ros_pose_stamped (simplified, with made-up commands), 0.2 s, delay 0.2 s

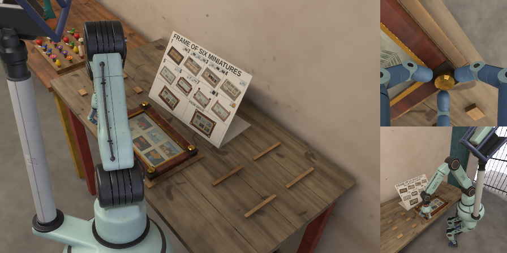R 361 255 42, 0 1 -100, 26 97 1, 32, tips 0 -24 133, 21 12 133, -21 12 132. Base. Camera -608 -363 1075, 70 20 -69, 29 -96 1
pose: {position: {x: 0.3610, y: 0.2546, z: 0.0422}, orientation: {x: -0.129, y: -0.992, z: -0.004, w: 0.003}}
gripper: {position: 0.0323}
thumb: {thumb_x: 0.0000, thumb_y: -0.0242, thumb_z: 0.1326}
index: {index_x: 0.0209, index_y: 0.0119, index_z: 0.1328}
middle: {middle_x: -0.0211, middle_y: 0.0118, middle_z: 0.1324}
base: {forward: 0.0000, left: 0.0000, turn_left: 0.000}

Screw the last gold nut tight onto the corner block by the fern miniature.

pose: {position: {x: 0.3613, y: 0.2544, z: 0.0421}, orientation: {x: 0.312, y: -0.950, z: -0.002, w: -0.003}}
thumb: {thumb_x: 0.0000, thumb_y: -0.0241, thumb_z: 0.1326}
index: {index_x: 0.0210, index_y: 0.0119, index_z: 0.1327}
middle: {middle_x: -0.0209, middle_y: 0.0120, middle_z: 0.1329}
base: {forward: -0.0002, left: 0.0001, turn_left: 0.000}
